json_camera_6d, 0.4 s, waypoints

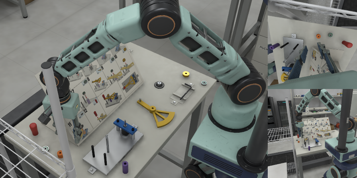R -216 156 1154, 2 72 69, -97 -14 17, 44. Base. Camera 1008, 0 -72 -69
{"arm": {"position": [-0.216, 0.156, 1.154], "rotation": [-0.224, 0.680, -0.699, -0.974, -0.143, 0.173], "gripper": 0.044}, "base": [0.000, 0.000, 0.000]}

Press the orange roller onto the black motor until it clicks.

{"arm": {"position": [-0.256, 0.197, 1.179], "rotation": [-0.027, 0.689, -0.725, -1.000, -0.018, 0.020], "gripper": 0.044}, "base": [0.000, 0.000, 0.000]}
